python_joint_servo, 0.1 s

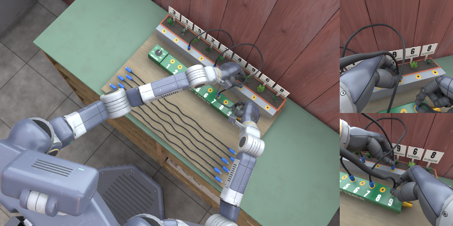R joints 45 55 -65 73 67 -48 21, 642 -165 81, 10 55 -83, 99 0 12, 0, tips 19 40 124, 16 57 126, 7 45 63, -10 43 56, -22 42 51. L joints -12 64 -33 39 27 -42 48, 719 -122 113, 15 -57 -81, -99 -7 -13, 0, tips 21 -44 123, 17 -60 126, 6 -45 63, -10 -43 56, -22 -41 51. Torso joints 587. Base. Camera 170 -211 1363, 21 17 -96, 64 -77 1
right.servo_j([0.779, 0.953, -1.135, 1.272, 1.161, -0.840, 0.358])
right.gripper.move(0.000)
right.move_thumb(0.019, 0.040, 0.124)
right.move_index(0.016, 0.057, 0.126)
right.move_middle(0.007, 0.045, 0.063)
right.move_ring(-0.010, 0.043, 0.056)
right.move_little(-0.022, 0.042, 0.051)
left.servo_j([-0.212, 1.114, -0.584, 0.675, 0.469, -0.738, 0.838])
left.gripper.move(0.000)
left.move_thumb(0.021, -0.044, 0.123)
left.move_index(0.017, -0.060, 0.126)
left.move_middle(0.006, -0.045, 0.063)
left.move_ring(-0.010, -0.043, 0.056)
left.move_little(-0.022, -0.041, 0.051)
torso.move(0.587)
base.move(0.000, 0.000, 0.000)

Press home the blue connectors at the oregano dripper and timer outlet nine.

right.servo_j([0.766, 0.944, -1.146, 1.238, 1.159, -0.842, 0.345])
right.move_thumb(0.016, 0.052, 0.120)
right.move_index(0.018, 0.043, 0.121)
right.move_middle(0.007, 0.044, 0.063)
left.servo_j([-0.230, 1.128, -0.585, 0.640, 0.466, -0.767, 0.844])
left.move_thumb(0.016, -0.051, 0.120)
left.move_index(0.018, -0.045, 0.122)
left.move_little(-0.021, -0.041, 0.051)
torso.move(0.585)
